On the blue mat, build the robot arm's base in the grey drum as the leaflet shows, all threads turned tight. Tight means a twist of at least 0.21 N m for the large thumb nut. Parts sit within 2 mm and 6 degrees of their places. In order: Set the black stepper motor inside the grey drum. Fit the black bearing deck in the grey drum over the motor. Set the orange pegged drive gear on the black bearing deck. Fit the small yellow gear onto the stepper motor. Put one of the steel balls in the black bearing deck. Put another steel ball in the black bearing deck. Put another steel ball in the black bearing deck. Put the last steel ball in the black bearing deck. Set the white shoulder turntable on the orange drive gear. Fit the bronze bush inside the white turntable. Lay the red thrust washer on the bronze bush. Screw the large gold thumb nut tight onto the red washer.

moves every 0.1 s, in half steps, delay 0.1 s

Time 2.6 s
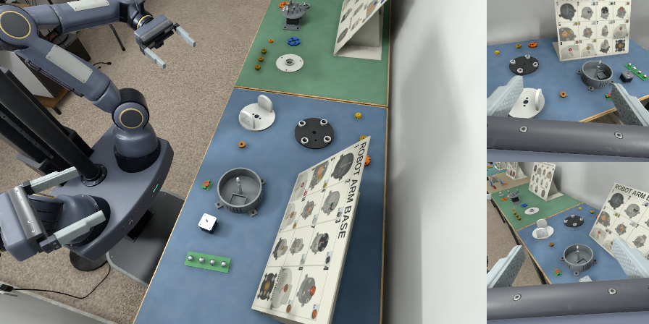C557 R421606313573528563565501424110e308586309 L441627436571534438434501425110e352585415

hold
B500505500
B500517500
B500532500
B500545499
B500554499
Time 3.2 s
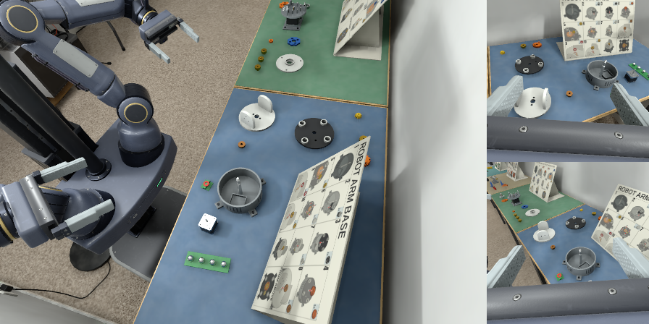C557 R425606321573528563565501424110e311586315 L445627444571534438434501425110e355585421

B500557499
B500552500
B500543500
B500529500
B500514499
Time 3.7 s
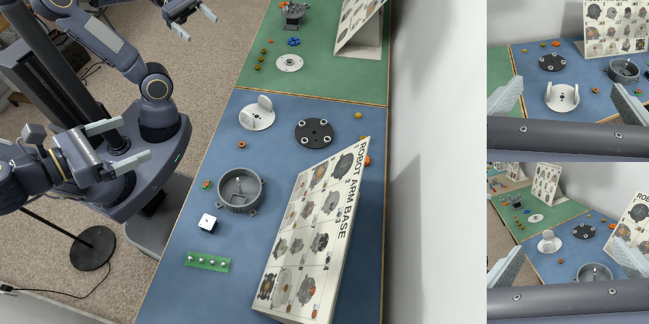C557 R437606345573529562565501424110e322586339 L458628468571534438434500425110e367585445

hold
hold
hold
hold
hold
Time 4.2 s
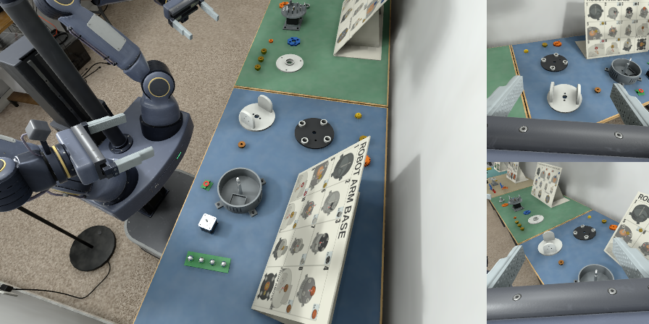C557 R437606346573528562565501424110e324586342 L458627469571534438434501425110e369585448

hold
hold
L500506486500504502500
L500512467503508504495
L502520441505514505500
L500530419507520507490
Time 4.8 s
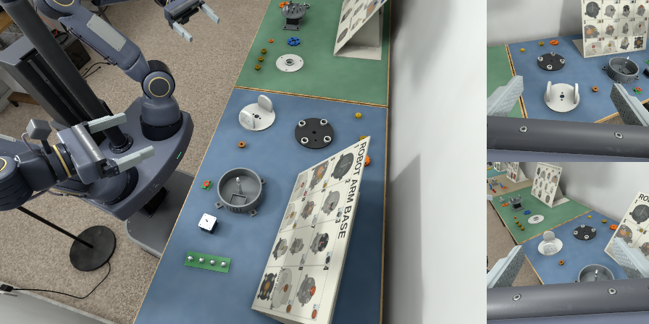C557 R437606346573528562565501424110e324586342 L458629466568535436432500427110e369585448

L499536403510526508500
L500536398510526508495
L499538392510528508500
L500538394511528506496
L498538397511528506500
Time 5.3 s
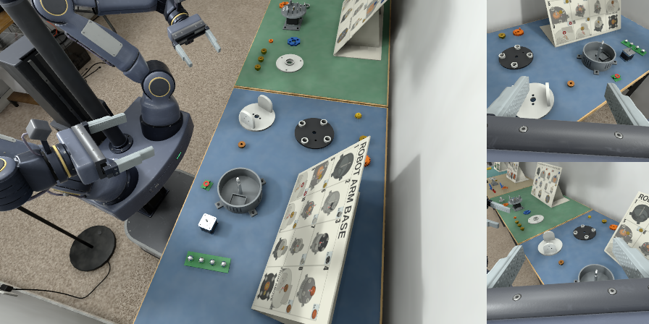C557 R437606346573528562565501424110e324586342 L458638440550546427417500444095e365587445

L498538395511528506495
L500536398511526504500
L500538398511526504496
L500538398511528504500
L500538398513528504495
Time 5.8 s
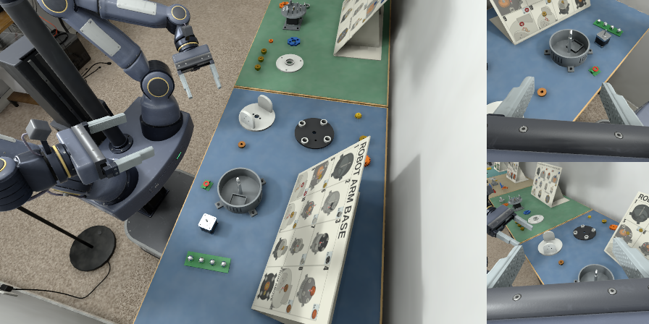C557 R437606346573528562565501424110e324586342 L458648413529556423406501466082e370584453

L500536396513528504500e601466541
L500536398511526502496
L501536402511526502500
L499534413513524502495
L499526425510520500500
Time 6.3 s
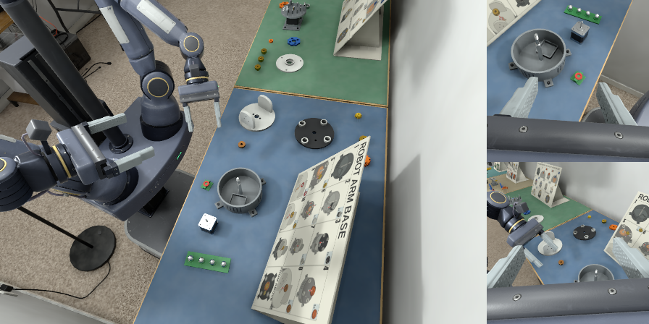C557 R437606346573528562565501424110e324586342 L458659386507566426400500490073e399576465

L502514445504514499500
L504508453502512498500
L502510455502512498500
L499514449504512499496e598530483
L501522437508516499500e599528452
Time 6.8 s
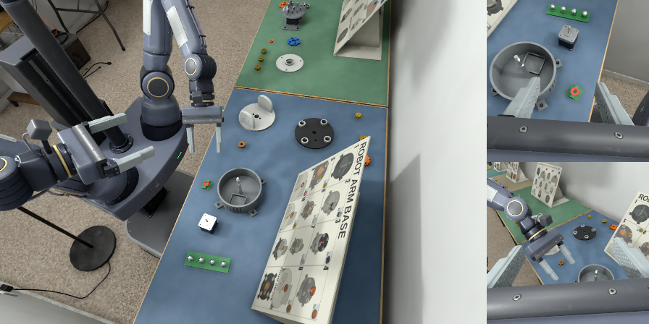C557 R437606346573528562565501424110e324586342 L458664371496571429400500505068e438583476

L502530420510520498495e600530423
L500534409512524498500e590532401
L499536403514526498497e580536388
L500536407513526496500
L501534413511524496500
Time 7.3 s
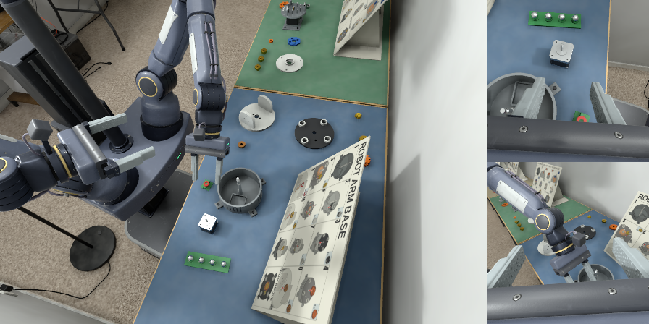C557 R437606346573528562565501424110e324586342 L459672349484577439403500525056e463592455

L500524433508518497500
L500516455506512497500
L500506480502506498500
L499500494500502498497
L498498500500500498497
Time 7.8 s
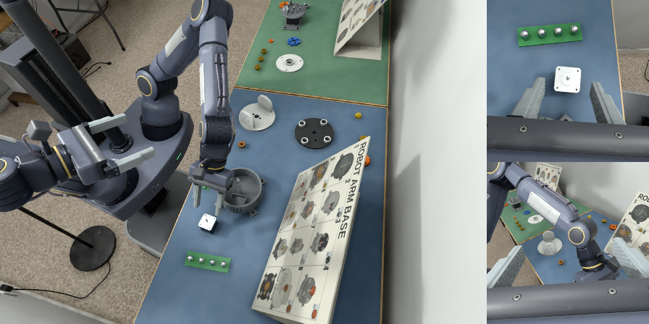C557 R437606345573528562565501424110e324586342 L459679333478582447408500539056e470599436

L498498502500500500500
L498498502500500500497
hold
L498498502
hold
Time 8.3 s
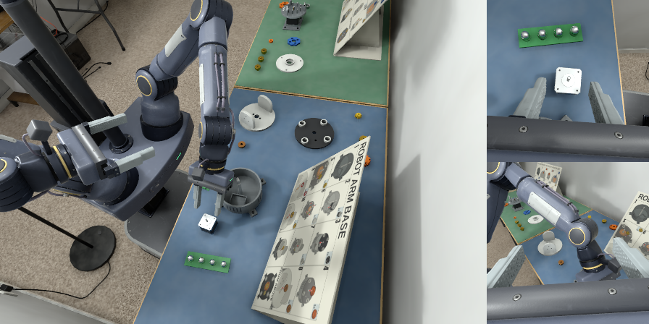C557 R437606346573528562565501424110e324586342 L459679333478582447408500539053e470599436

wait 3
L498498502
L499496504
hold
L498498502
hold
hold
L497512496498502500500
L494526491
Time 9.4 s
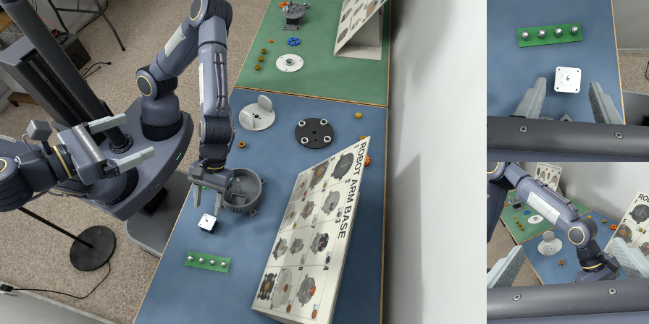C557 R437606346573528562565501424110e324586342 L459678333478582447408500539053e470599436

L491542485
R498498502 L489548482
L489544486e515526473
L492534491e515522481
L497520496e508512488
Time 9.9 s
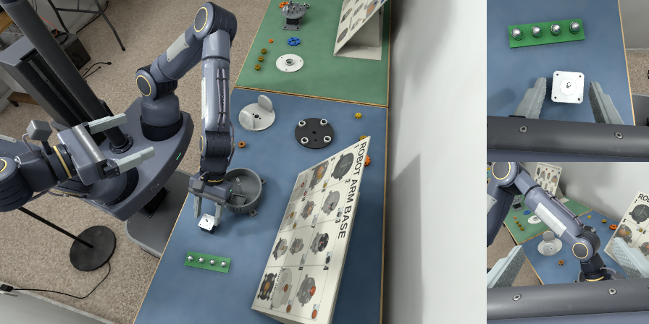C557 R437606345573528562565501424110e324586342 L457689329477582447408500540053e473604429

L498512498e503506491
Le501504496
hold
hold
L498498502500500502460
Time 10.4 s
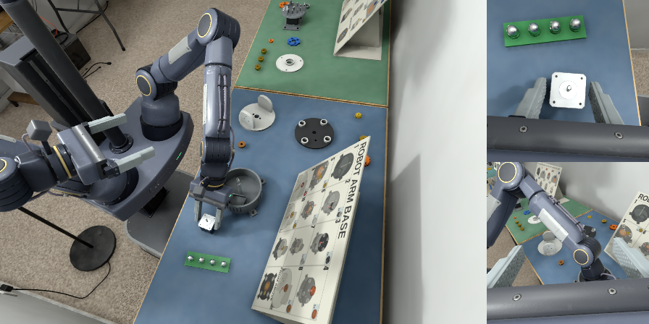C557 R437606346573528562565501424110e324586342 L457692328477582447408500539053e474606428

L498498502500500502460
L498500502500500500460
L498500500500500498460
L498500500500500500490
L500500502500500500490
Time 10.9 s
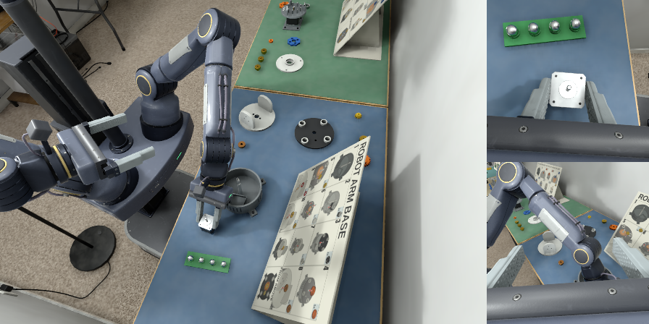C557 R437606346573528562565501424110e324586342 L457692328477582447408500539042e474606428

L498500502498500500490
hold
hold
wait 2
L500488502
L505472507
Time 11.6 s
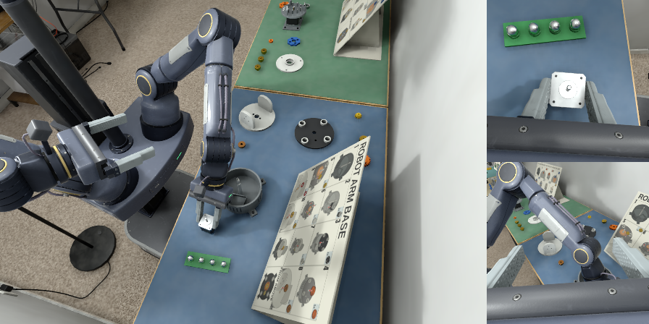C557 R437606346573528562565501424110e324586342 L457692329477581447408500539041e475606428

L519442517500496500500
L534422531500492500500
L553422545500490498500
L565440558500488498500
L572472562498488500500
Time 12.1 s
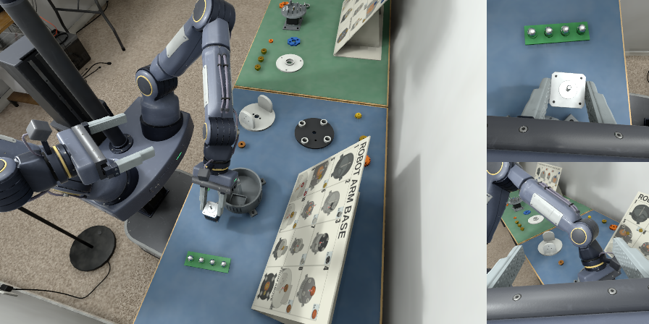C557 R437606346573528562565501424110e324586342 L464678334480582446406500535041e471599438

L567500559498490502500
L544514541
L520512521500498498500
L505506507
hold
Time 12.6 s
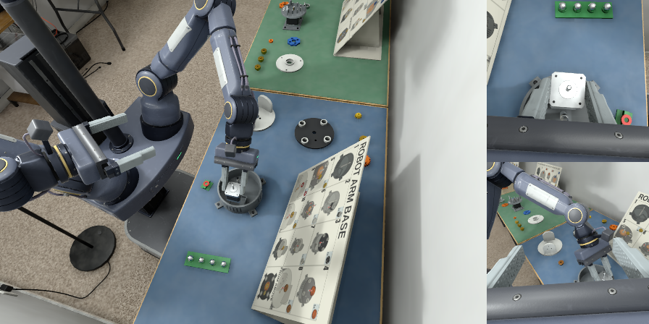C557 R438606346573528562565501424110e324586342 L478677346483581444404500529041e472599450

hold
hold
L498504500
L498514502500498502500
L498528502e513516496
L498538502e517520493
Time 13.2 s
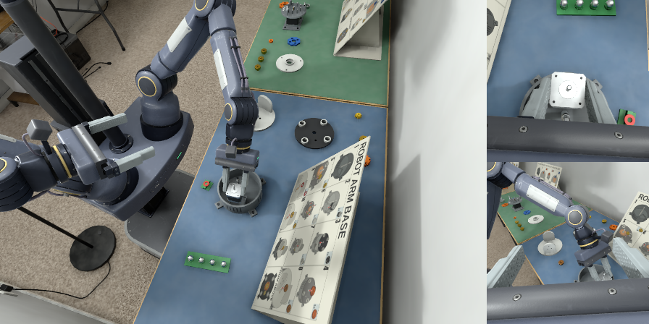C557 R437606346573528562565501424110e324586342 L478679346484581444404500528041e472600449

L496536503e515516491
L498526502e511512492
L498512502e505508495
Le502504498
hold
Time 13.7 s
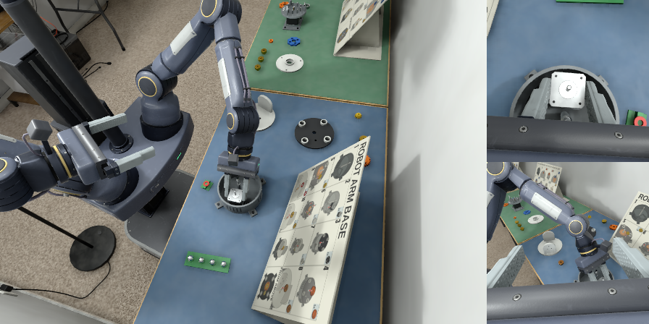C557 R438606346573528562565501424110e324587342 L478687346483582444404499528041e475603448

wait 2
L498498500
L498500500500500498500
L498502502
L500502502
L500504502
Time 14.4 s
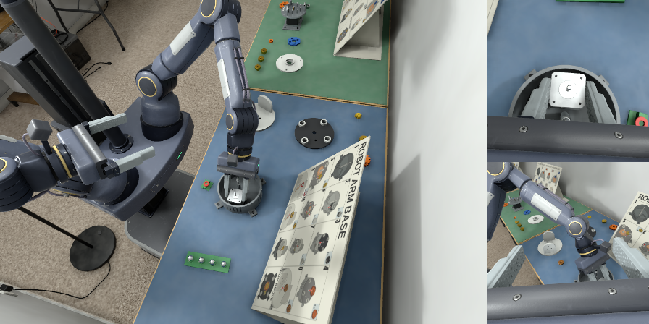C557 R437606346573528562565501424110e324587342 L478688346484582444404500528041e475603447

L498506502
L498506502
L498498502
hold
hold
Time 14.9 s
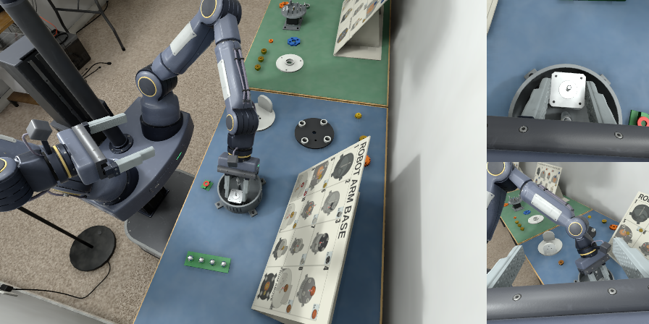C557 R437606346573528562565501424110e324586342 L478689346484582444404500528041e475603447

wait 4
L498496502
L498494502
L498492500
L498492500
L498494500500502500500
hold
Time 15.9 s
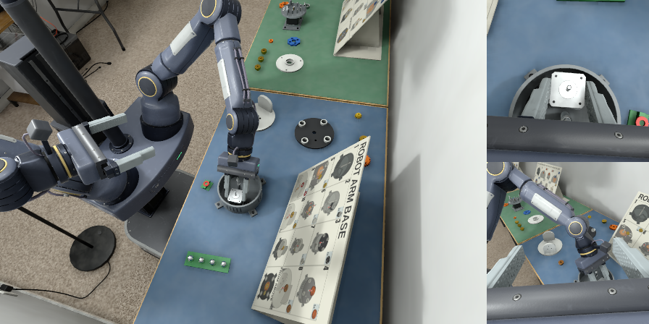C557 R437606346573528562565501424110e324587342 L478688346484582445404500528041e475603447

hold
hold
L498498502498498500500
L498500502
L500502502
L500504502
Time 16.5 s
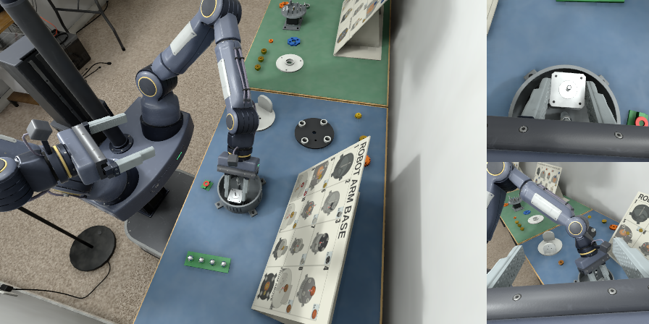C557 R437606346573528562565501424110e324587342 L478688346484581444404500528041e475603447

L498506502
L498508502
L498498502
hold
hold
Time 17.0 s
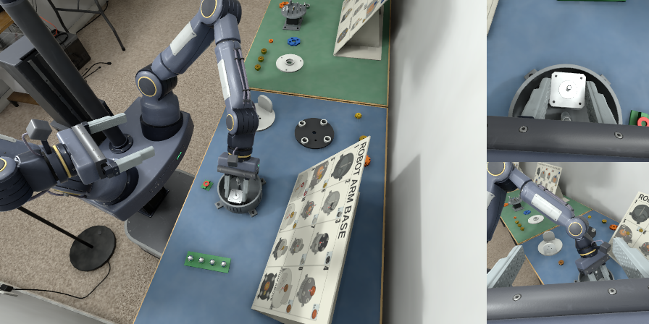C557 R437606346573528562565501424110e324586342 L478689347484581444404500528041e475603447

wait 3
L498496500
L498494500
L498492500
L498492502
hold
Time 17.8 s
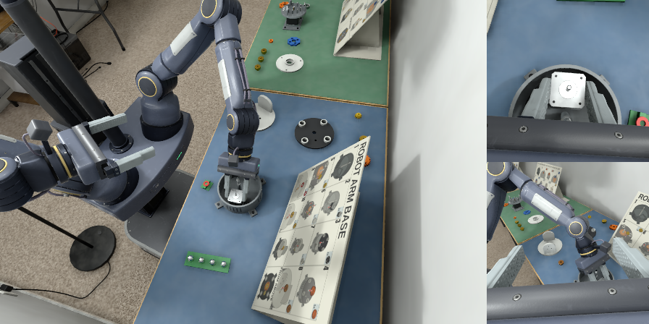C557 R437606346573528562565501424110e324587342 L478688346484581444404500528041e475603447

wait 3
L498498502
L498502502
L498504502
L498506500
L498506500
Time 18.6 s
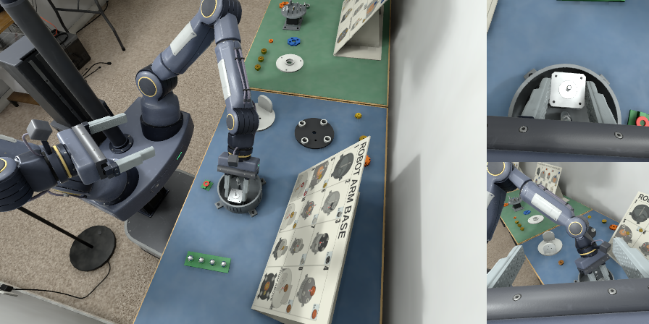C557 R437606346573528562565501424110e324587342 L478688347484581444404500528041e475603447

L498506502
L498506502
hold
L498500500
hold
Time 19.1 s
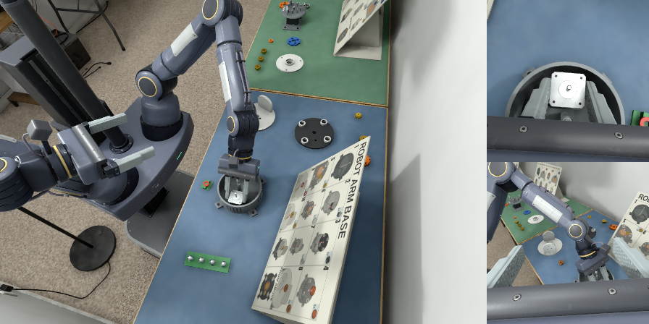C557 R437606346573528562565501424110e324587342 L478691347484581444404500528041e476604447

hold
hold
L498498502500502500510
L498498502500502500506
hold
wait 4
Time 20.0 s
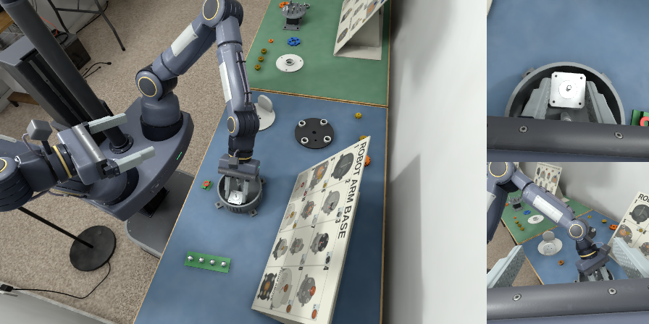C557 R437606346573528562565501424110e324587342 L478691347483581445404500528041e476604446

hold
hold
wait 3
L500492500500498500500
L500484500
L500472502500498500500
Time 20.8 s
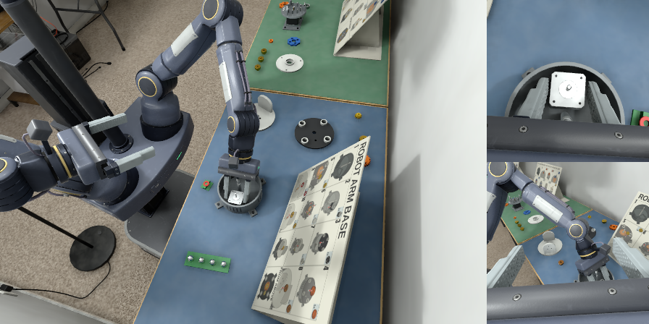C557 R438606346573528562565501424110e324587342 L478690346483581444404500528047e476604447

L503460506498496500500
L511444514496488499500
L521434525494480501500
L533426539492472501500
L545430549490468502497e452466563
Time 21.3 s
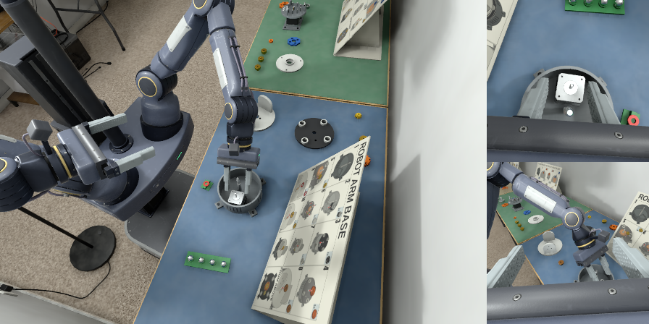C557 R437606346573528562565501424110e324587342 L480678349488580441402500519047e470598452

L553444560488464500500e455474565
L559470569488464500500
L564490574487464498500
L569504579489464498500
L569518579489464498497
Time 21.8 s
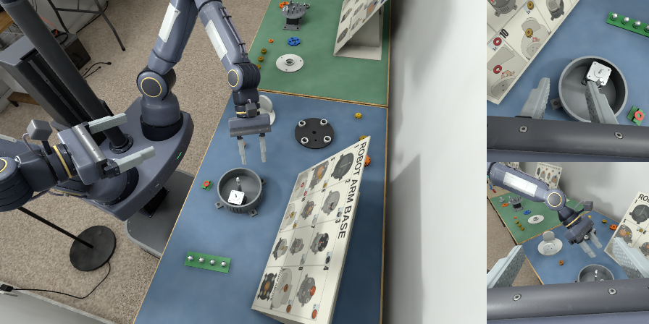C557 R437606346573528562565501424110e324586342 L495667365509573432401500487044e458591468

L567528578489464498496
L567534578489464496500
L569536581491462494500
L567536580491462494500
L565536580491464494497
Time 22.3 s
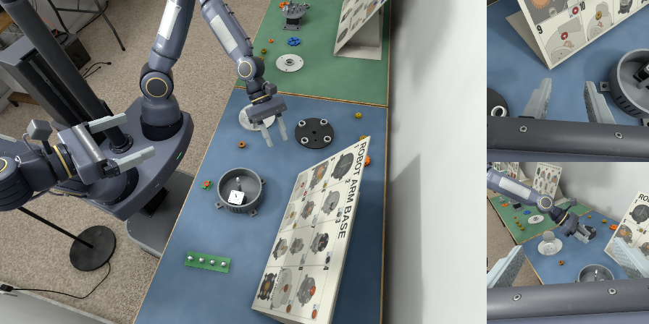C557 R438606346573528562565501424110e324586342 L513674386534566433411500455040e455593478

L565534578491464494500
L557532571493468493500
L542524552495476495500
L526514534497484496500
L513504516498492498500
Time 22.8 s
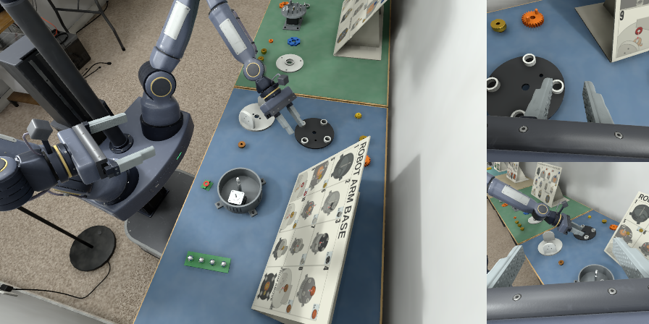C557 R438606346573528562565501424110e324586342 L529683405556559441427500431037e458600487

L503500506
hold
hold
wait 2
L496498499
L495498497
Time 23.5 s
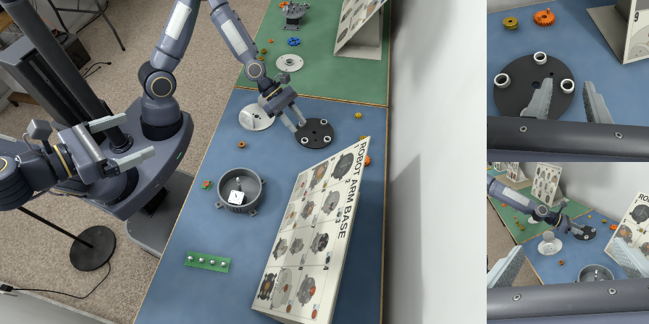C557 R438606346573528562565501424110e324586342 L531684407558558443430500429037e458601488

hold
hold
hold
L505508495
L512520488
L519532480e537518477
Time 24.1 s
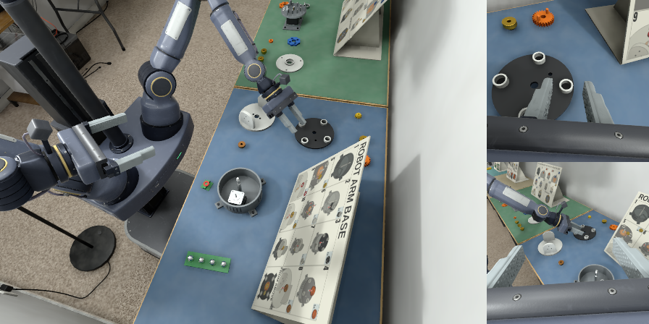C557 R437606346573528562565501424110e324586342 L531685406558558443430500429037e459601487

L520538478e542524474
L517536481e537526481
L512530488e528524489
L505518495e517516495
L502510498e510510498
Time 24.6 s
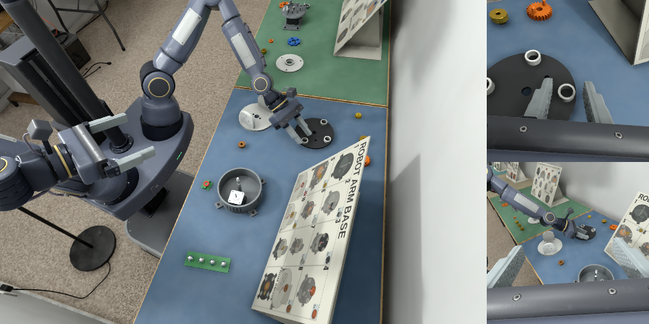C557 R438606346573528562565501424110e324587342 L536694401558558443430500429037e469607483

Le504504499
hold
L498498500
L498500500500500500462
hold
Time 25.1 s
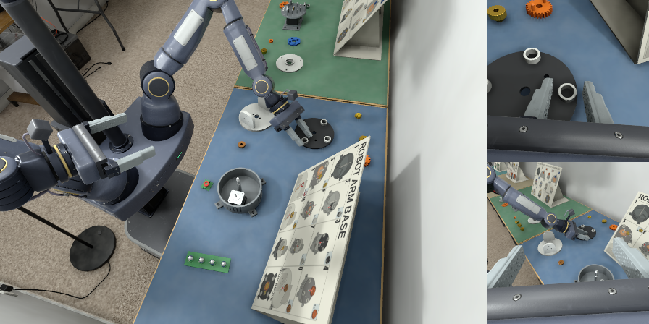C557 R438606346573528562565501424110e324586342 L537695401558558443430500429037e470609483

L498498500
hold
hold
hold
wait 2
L496490499
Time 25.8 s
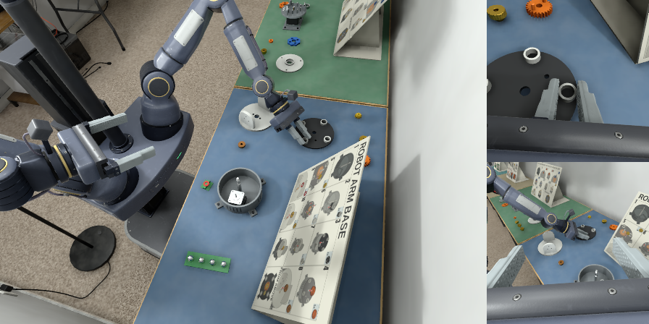C557 R438606346573528562565501424110e324586342 L537695401558558443430500429022e470609483

L491480494
L474466480502502500500
L456454467502506500500
L437448452500508498500
L425444442500510498500
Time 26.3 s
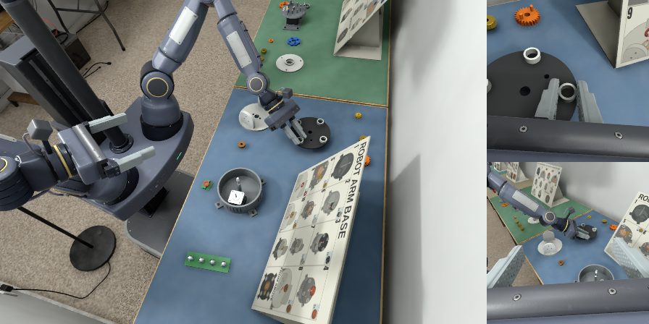C557 R438606346573528562565501424110e324586342 L530688396556558441428500431022e466602479

L418446437500510500500
L415444436500512500500
L415444436500512500500
L418446437500512500500
L415450436500510500500
